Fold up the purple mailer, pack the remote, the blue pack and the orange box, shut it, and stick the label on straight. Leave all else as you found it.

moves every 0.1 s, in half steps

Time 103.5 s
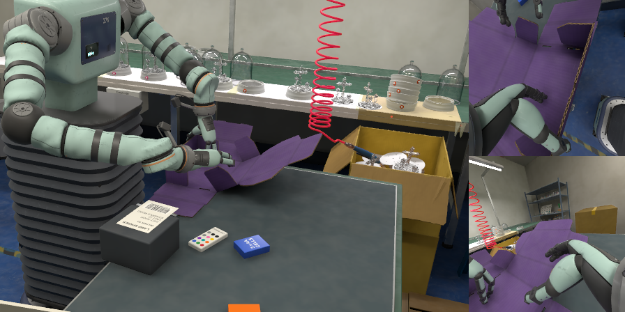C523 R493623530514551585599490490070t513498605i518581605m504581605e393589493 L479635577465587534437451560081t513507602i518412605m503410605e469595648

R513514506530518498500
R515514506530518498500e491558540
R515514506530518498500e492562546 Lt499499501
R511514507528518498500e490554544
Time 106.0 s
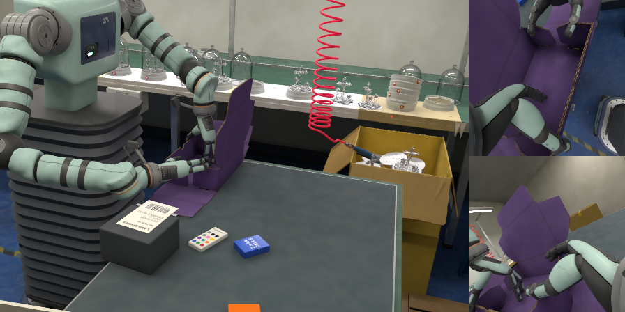C523 R477627540532516593594488470061t517504605i517577605m505579605e371613512 L479635577465587535437451560081t514506603i518412605m503410605e469595648

Rt496496500i500502500m498501500
Lt499499500
Rt496497499
Rt496497499
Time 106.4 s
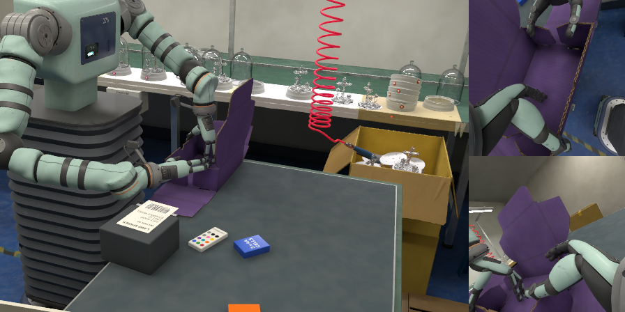C523 R477627540532516593594488470064t517503605i517579605m505580605e371613511 L479635577465587535437451560081t513506603i518412605m503410605e469595648

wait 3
Lm501483495
hold
hold
R502506502
Lm501483496
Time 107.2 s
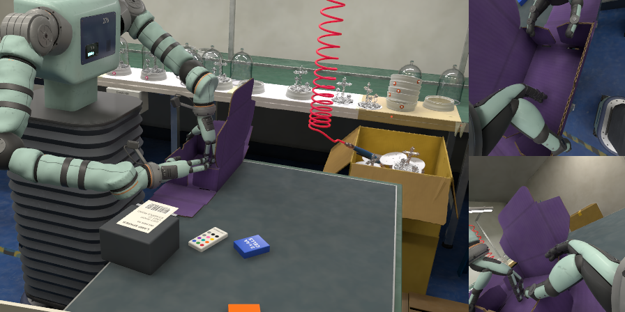C523 R477627540532516593595488470065t517503605i517579605m505580605e371613511 L479635577465587535437451560081t514506603i518412605m503410605e469595648

Lt498499500
Ri500501500
hold
hold
hold
hold
Lm501484496
hold
hold
Lt499499500
hold
hold
hold
hold
hold
hold
hold
hold
hold
hold
Lm501485496
hold
Lm501485496
L500510502m501485497
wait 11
Lm500486496
L495496505498504502500
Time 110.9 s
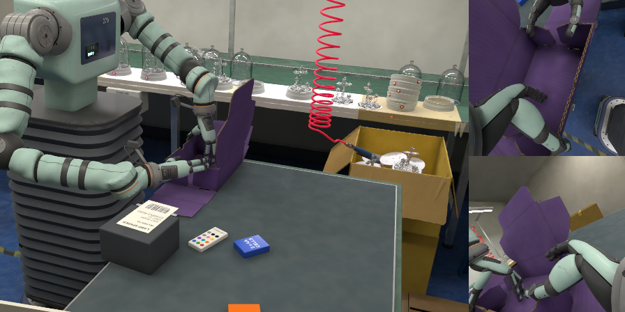C523 R478627540532516593595488470065t517502605i517580605m506580605e371613512 L479635577465587534437451561081t513506603i518412605m503409605e469595648

L484462512488510498500e521488535
L480426517477516493500t500502501m501492498e533476552
L493410519474518489500t500504501m500508503e529478548
L510418531474518487500t500504500m500513503e518490554
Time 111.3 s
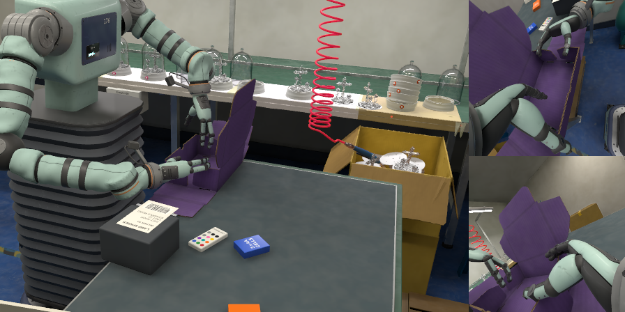C523 R478627540532516593594488470067t518501605i517580605m506581605e370613511 L478620580476594523442467575081t512509604i518412605m504401604e475592657

L527444561474520487500e504510584
L536468588472520490500t500491501i500504501m500511501e487524611
L540480599472518488500t500485501i500510500m500512500e472530621
L540484601474518487500t500486501i500511500m500513500e460530619
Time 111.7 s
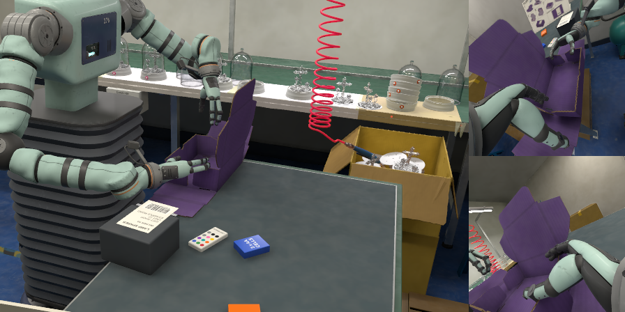C523 R478627540532516593594488470067t518501605i517580605m506581605e370613512 L486613598487599505452489587068t512499605i518421606m504417605e472596680

L540488601474518487500t500495500m500512500
L540492599474518485500t500497500m500506500
L540498599474518485500t500498500i500503500m500505500e429522597
L540510599472518486500t500493500i500504500m500501500e420526582
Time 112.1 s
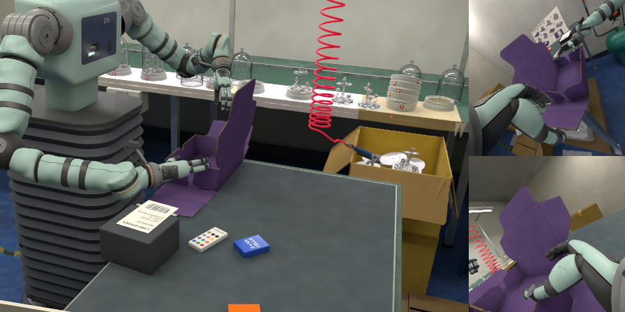C523 R478627540532516593594488470067t518501605i517580605m506581605e370613512 L495613619496599485464512593056t512494605i518426605m504426605e459601703

L538526598474518485500t500499500i500501500m500501500e418528564
L529548581474516485500i500501500m500501500
L515574538474516485500
L504594497474518485500
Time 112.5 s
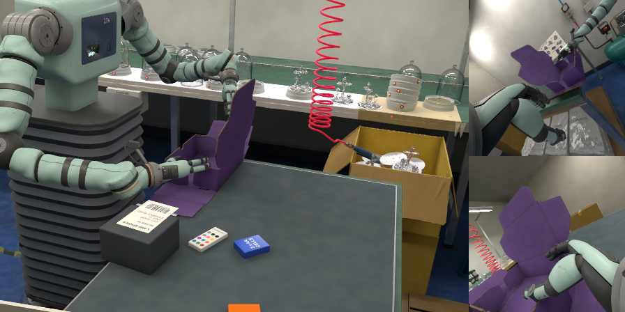C523 R478627540532516593594488470067t518501605i517580605m506581605e371613511 L500626631503593464479535591054t512493605i518428605m504427605e442609711

L494600475474518485500e446558443
L491574467478514489500
L491512463489506493500
L491458465495502497500
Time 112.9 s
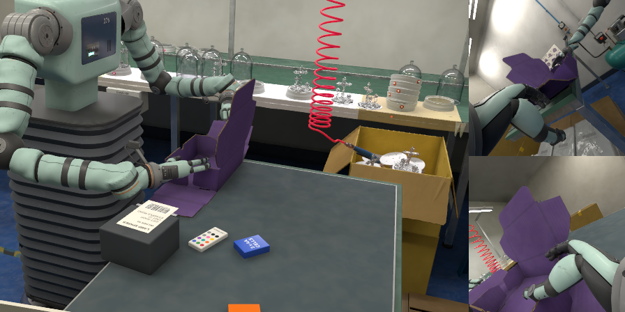C523 R478627540532516593594488470067t518501605i517580605m506581605e371613511 L499635624505587452489549587054t512494604i518428605m504427605e434618701

L491440465496500499500
L493444465498502498500
L491454461502506500500
L488464459506512501500
